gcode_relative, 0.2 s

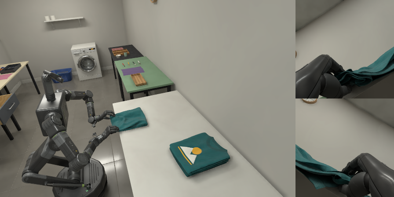R 477 -102 814, 92 20 -34, 34 7 94, 9, tips 15 31 125, 21 57 126, 4 55 126, -13 56 122, -27 56 109. L 476 108 817, 92 -20 -34, -34 7 -94, 8, tips 15 -32 125, 21 -54 127, 4 -55 126, -13 -54 122, -28 -55 110. Base. Camera 438 -1377 1817, 23 84 -50, 95 -30 -7

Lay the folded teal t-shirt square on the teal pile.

T1 G91 G1 X-0.6 Y-0.3 Z0.5 A0.0 B0.0 C0.0 S0.0
T1 M100 (thumb) 0.6 3.0 -0.7
T1 M100 (index) 0.1 -4.1 -1.0
T1 M100 (middle) -0.1 -3.1 -0.5
T1 M100 (ring) 0.0 -3.5 0.0
T1 M100 (little) 0.0 -3.1 0.1
T2 G91 G1 X-0.5 Y0.3 Z0.8 A0.0 B0.0 C0.0 S0.0
T2 M100 (thumb) -0.4 -3.6 -0.7
T2 M100 (index) 0.1 2.1 -0.7
T2 M100 (middle) -0.1 4.0 -0.5
T2 M100 (ring) 0.0 3.6 -0.4
T2 M100 (little) -0.3 3.7 -0.4
